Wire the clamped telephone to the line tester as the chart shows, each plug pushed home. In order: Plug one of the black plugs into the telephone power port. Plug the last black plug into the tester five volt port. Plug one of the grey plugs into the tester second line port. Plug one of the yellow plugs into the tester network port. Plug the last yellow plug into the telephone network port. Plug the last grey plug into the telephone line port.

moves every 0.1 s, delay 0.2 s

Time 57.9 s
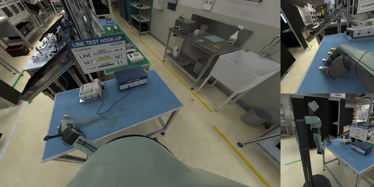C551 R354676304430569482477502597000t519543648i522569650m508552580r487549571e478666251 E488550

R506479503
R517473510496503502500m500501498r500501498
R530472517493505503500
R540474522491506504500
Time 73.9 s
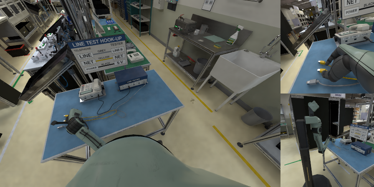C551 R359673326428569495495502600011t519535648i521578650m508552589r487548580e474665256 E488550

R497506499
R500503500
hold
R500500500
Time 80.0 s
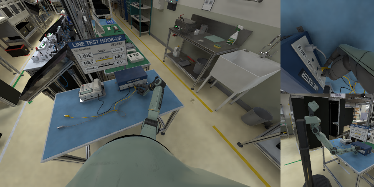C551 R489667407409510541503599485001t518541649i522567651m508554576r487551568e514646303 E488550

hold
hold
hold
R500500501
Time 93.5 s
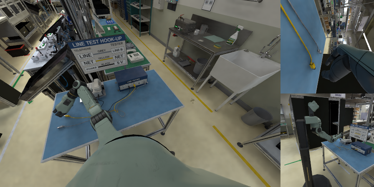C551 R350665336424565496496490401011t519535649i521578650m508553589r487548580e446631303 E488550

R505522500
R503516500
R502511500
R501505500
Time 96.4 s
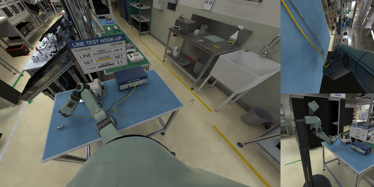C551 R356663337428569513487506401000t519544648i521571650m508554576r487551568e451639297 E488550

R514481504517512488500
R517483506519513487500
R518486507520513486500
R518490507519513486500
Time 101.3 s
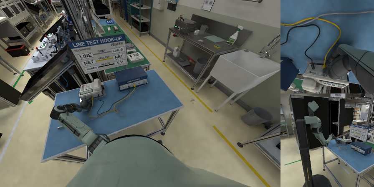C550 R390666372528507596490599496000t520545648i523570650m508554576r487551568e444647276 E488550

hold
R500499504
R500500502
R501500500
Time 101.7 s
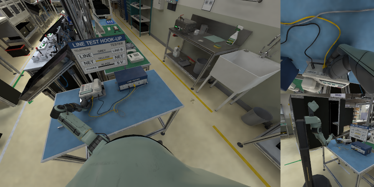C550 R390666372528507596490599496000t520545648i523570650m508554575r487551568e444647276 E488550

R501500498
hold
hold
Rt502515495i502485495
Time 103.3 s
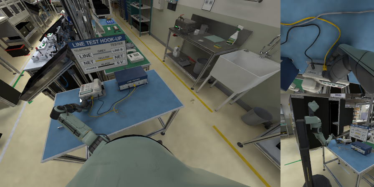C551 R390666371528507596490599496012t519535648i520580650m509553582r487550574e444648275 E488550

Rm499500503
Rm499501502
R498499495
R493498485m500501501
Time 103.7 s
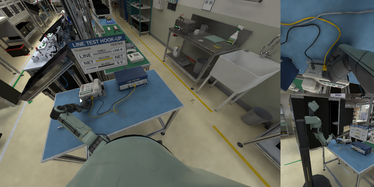C551 R390666371528507596490599496011t519534648i521578650m508551588r487549579e444648275 E488550

R490495479499500503500m500501502
R491490479497500508500
R495486484494500514500m500501501
R499483490491500520500
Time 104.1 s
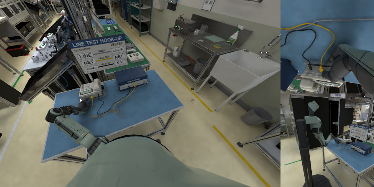C551 R387664363527510596484598494012t519534648i521578650m508552589r487549579e444649272 E488550

R501482495490500524500
R501482497490501525500
R502483497490501525500
R503483497490500525500
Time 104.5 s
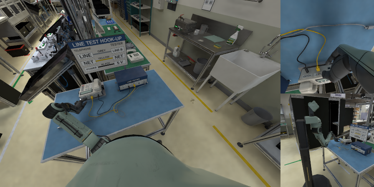C551 R386657359520532593452586481012t519534648i521578650m508552589r487549579e449651273 E488550

R504483498490500525500
R504483498490500525500
R503482497490500525500
R503481497490500525500
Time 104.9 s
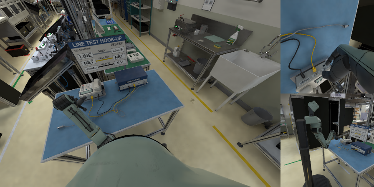C551 R386651357504551586424558469012t519534648i521578650m508552589r487549579e456653276 E488550

R498482491491496520500
R488484482492488511500
R479490476493481504500
R475497475494477502500
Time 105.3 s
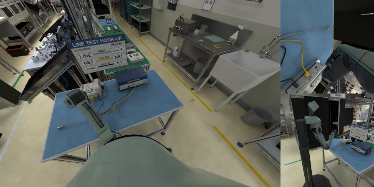C551 R383643352482561577415530456012t519534648i521578650m508552589r487549579e461655279 E488550

R476502475493474503500
R478503476492474503500
R479504477492474503500
R479505479492474503500
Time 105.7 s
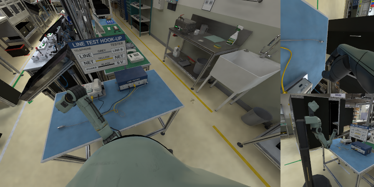C551 R372643340454566559436521426012t519534648i521578650m508552589r487549579e459652283 E488550

R479506480492473503500
R479508480492473503500
R479511481492474503500
R479514481492474503500
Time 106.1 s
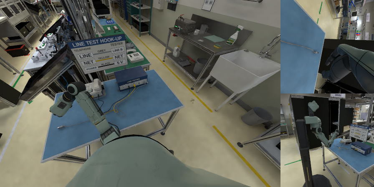C551 R362646329433569529470510405012t519534648i521578650m508552589r487549579e454646289 E488550

R480515482493476503500
R483516485494479503500
R485516487494481502500
R486515488495484502500
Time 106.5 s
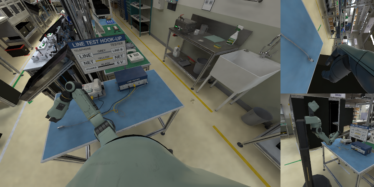C551 R353653320426567495505499400012t519534648i521578650m508552589r487549579e447638295 E488550

R487515489496486502500
R489515490497487501500
R490513491498489501500
R492511493498492501500
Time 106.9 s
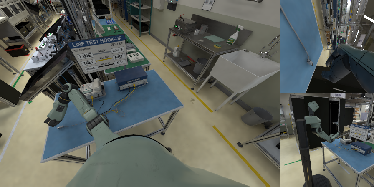C551 R347659314427563473529492405012t519534648i521578650m508552589r487549579e438628299 E488550

R495508495499495500500
R497505497500497500500
hold
R500500499
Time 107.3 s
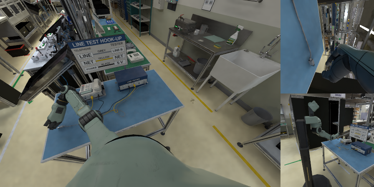C551 R344663311429561465538491408012t519534648i521578650m508552589r487549579e433621301 E488550

hold
hold
R506506503
R513512506499500499500
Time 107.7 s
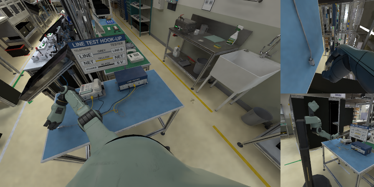C551 R344663311430562465538491408012t519534648i521578650m508552589r487549579e433621301 E488550

R515516507
R513518507
R510518505
R508517503
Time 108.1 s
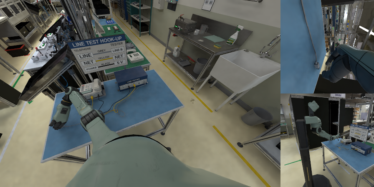C551 R350670313430562464538490408012t519534648i521578650m508552589r487549579e436623302 E488550

R505513502
R502508501
R501503500
hold
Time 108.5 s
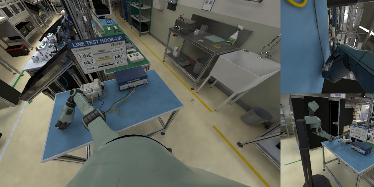C551 R352676314430562464538489408012t519534648i521578650m508552589r487549579e437623303 E488550

hold
hold
Rt500503500i500496500
hold
Rt500503500
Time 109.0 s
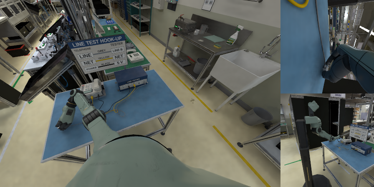C551 R352676314430562464538490408011t519535648i521578650m508552589r487549579e437623303 E488550

Rt500503500i500496500
hold
Rt500503500i500496500
Rt500503500i500496500
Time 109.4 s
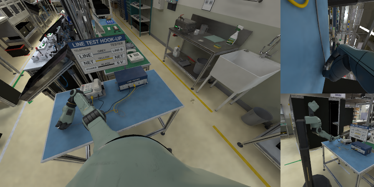C551 R352676314430562464538490408004t519539648i521573650m508552590r487549579e437623303 E488550

Ri500496500
Rt500500501i500501500
Rt501504499i501495498m500500499
Rt501510497i502490496m500500496r500500497
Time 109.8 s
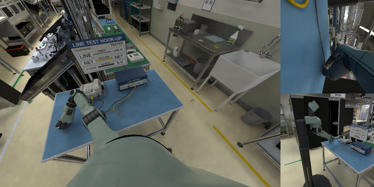C551 R352676314430562464538490408002t519540649i521570650m508552590r487549579e437623303 E488550

Rt502514495i503486495
Ri502487496m500500496r500500496
Rt501513496i502487496m500500496r500500497
Rm500500496r500500497
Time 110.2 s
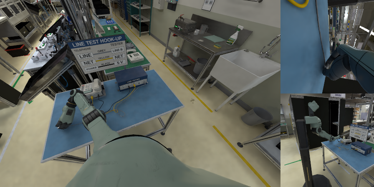C551 R352676314430562464538490408000t520542648i522569650m508553586r487549576e437623303 E488550

Rm500500496r500500497
R500498500m500500496r500501497
R500490501
R500482502501500500500t502513496m500500497r500501497
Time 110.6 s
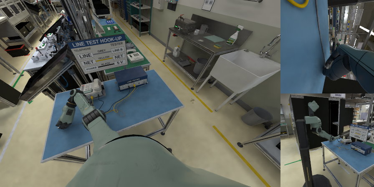C551 R352675314430562464538490408000t519542648i522569650m508553580r487549572e437623303 E488550

R501480504504503498500m500501497r500501497
R502482506507506497500
R502482508510507496500m500501498r500501498
R502481512513509495500
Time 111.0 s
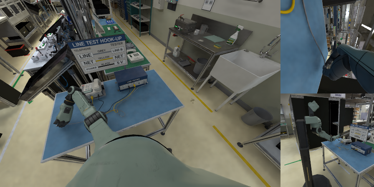C551 R353668317430566472533494406000t520542648i522569650m508554577r487550569e440628300 E488550

R502481514514511494500
R503481516516514493500
R504481518519515492500
R504482518521516491500
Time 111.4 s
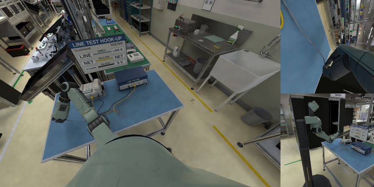C551 R354660324435576499517514402000t520542648i522569650m508554576r487551567e442633296 E488550

R505484519521516490500
R506487519521516491500
R508490519521516491500
R510493519521516490500
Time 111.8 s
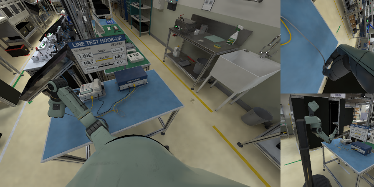C551 R357653334450577538497543410000t520542648i522569650m508554576r487551567e439635291 E488550

R511496519522516490500
R513500518522517490500
R515503517522517490500
R517508516522516490500
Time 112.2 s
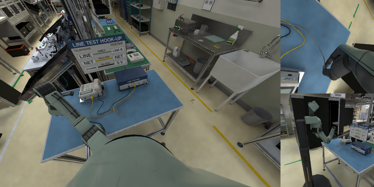C551 R363650344474565571485570430000t520542648i522569650m508554576r487551567e437637284 E488550

R518513514521516490500
R519518510521516490500
R519523506522516490500
R519529503522516490500
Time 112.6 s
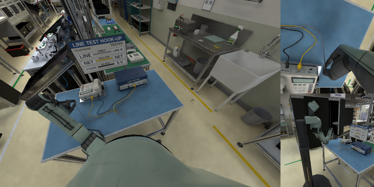C551 R372654352502541591483590460000t520542648i522569650m508554576r487551567e438643275 E488550

R517532503521515491500
R511527509516511492500t503513496r500501500
R504520516511507495500
R499512518505504497500
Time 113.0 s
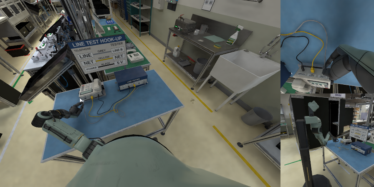C550 R381664355527510596490599492000t520542648i522569650m508554576r487551567e439647269 E488550

R496505516
R497502509
R499501503500499500500
hold
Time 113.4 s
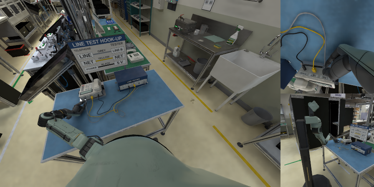C551 R380667361531505595492600497000t520542648i522569650m508554576r487552567e436643272 E488550

hold
R500500500499499500500
R500500501499498500500
R499500503
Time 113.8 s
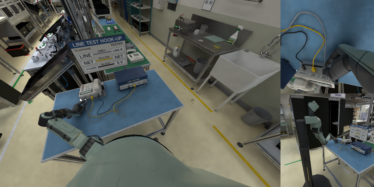C551 R380667361530505595492600497000t520542648i522569650m508554576r487552567e437643272 E488550

R499500504
hold
hold
hold
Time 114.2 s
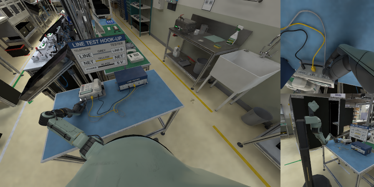C551 R379667363529505596492600497000t520542648i522569650m508554576r487552567e437643272 E488550

R499499500499500500500
R499499501
R499499502
R499500502
R499500503
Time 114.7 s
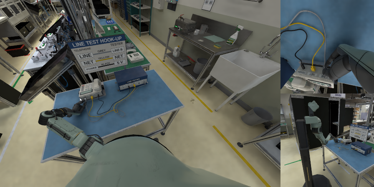C551 R379667363529506596492600496000t520542648i522569650m508554576r487552567e436642273 E488550

R499500504
R499499503500500501500
hold
R500500501
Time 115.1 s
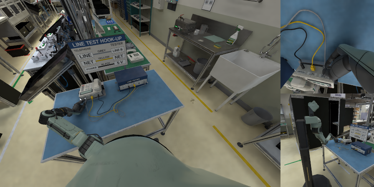C551 R378667364529506596492600496000t521542648i523569650m508554576r487552567e435642273 E488550

hold
Rt503517494i502484494
R500500503t504526490i504475489m500500501
R499500505t504528488i504473487
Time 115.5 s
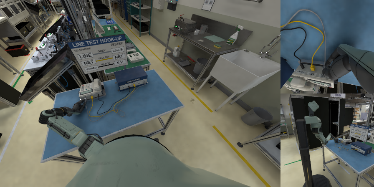C551 R378667364529507596491600496000t521542648i523569650m508554576r487552567e435642274 E488550

R499499506t504529488i505472487
R499499506
R499499506m500500499
R499499507i503471487
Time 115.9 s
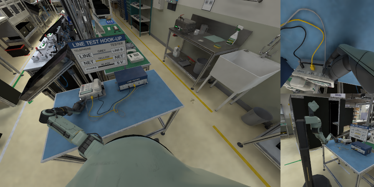C550 R378667366529507596491600496000t521543648i524568650m508554577r487552567e435641275 E488550

R499500508
R499500509
R499499508
hold
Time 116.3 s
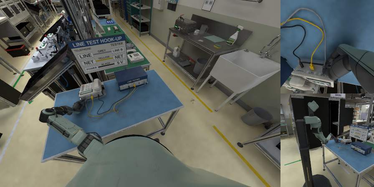C550 R377667367529507596492600496000t522543648i523568650m508554576r487552567e434640276 E488550

hold
R500499504
R500500502
R501500500
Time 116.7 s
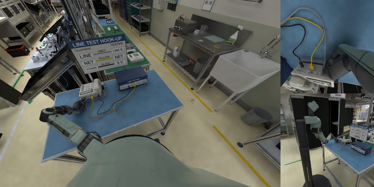C550 R377667367529507595492600496000t522543648i523568650m508554576r487552567e434640276 E488550

R501500499
R501500499
hold
hold
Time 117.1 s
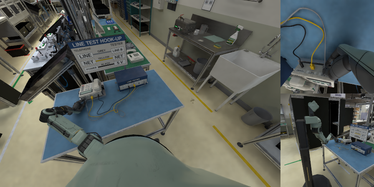C551 R378667366529507596491600496000t521543648i522568650m508554576r487552567e435640275 E488550

hold
hold
R501500498
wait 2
Rt503522492i503478491
Rt501507498i501492498
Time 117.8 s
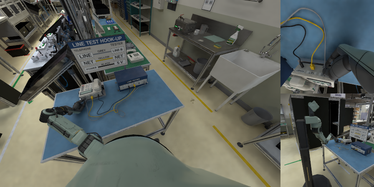C551 R378667366529507596491600496000t520543648i522568650m508554576r487552567e435641274 E488550

Rt501500500i501500500
Rt501499500i501500500
Ri500500499
Rt500500499i500500499
Rt500498499i500502499
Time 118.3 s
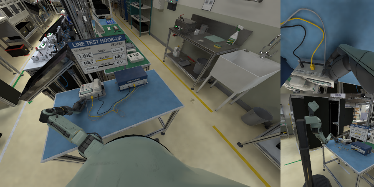C551 R378667366529507596491600496002t520541648i522570650m508554576r487552567e435641274 E488550

Rt500493500i499507500m500498503r500498503
Ri498509500m500499505r500499506
Rt500496501i499505500m500499509r500499506
Rt499499501m500500508r500499507
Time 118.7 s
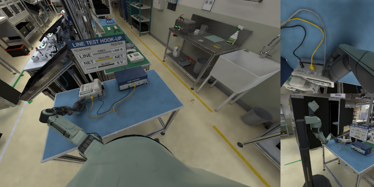C551 R378667366529507596491600496010t520535648i521577650m508553578r487550570e435641274 E488550

Ri500499500m500500504r500499506
Rm500500503r500498505
Rm500500503
hold
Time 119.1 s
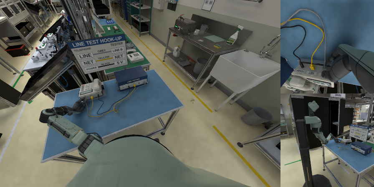C551 R378667366529506596491600496012t519534649i521578650m508552585r487549578e435641274 E488550

Rm500500503
hold
hold
R500500501
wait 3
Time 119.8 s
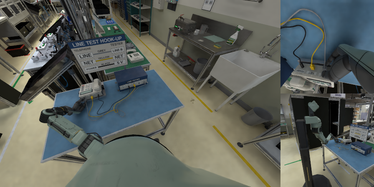C551 R378667366529506596491600496012t519534649i521578650m508552590r487548579e435641275 E488550

R495498490t500496500i499504500
R490496480499500501500t500493500i499507500
R490491477497500506500t500491500i499509500
R492487480495500512500
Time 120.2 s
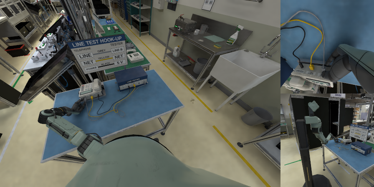C551 R376666362529507596491599495017t519531649i520581650m508552590r487548579e434641273 E488550

R496483487493500519500
R500481493491501524500
R502481496489501525500
R502481497489500526500
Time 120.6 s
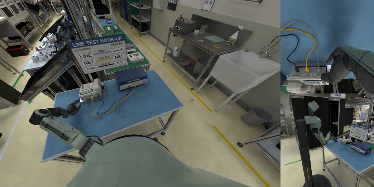C551 R373660355524525594465592485026t519525649i520588650m508552590r487548579e438645271 E488550

R503481498490500526500
R503481498490500526500
R503482498490500526500
R503481497490500526500
